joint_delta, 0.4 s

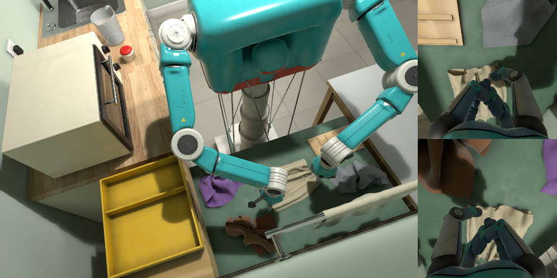R joints 61 24 -81 71 69 -70 -90, 464 -105 805, 0 0 -100, -88 47 0, 9, tips 0 -21 122, -17 0 78, 0 1 119, 11 0 101. L joints 60 27 -83 82 66 -71 -61, 428 104 806, 0 0 -100, 65 76 0, 4, tips 0 17 118, -18 0 77, 0 -1 118, 11 0 98. Torso joints 539. Base. Camera 670 -264 1773, -48 0 -88, 25 96 -14

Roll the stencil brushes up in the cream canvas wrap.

R514478491451520513321499t500500500i500500501m500500500r503500497 L514493485475518512349501t500501498i500500502m500500500r504500495 B500500500
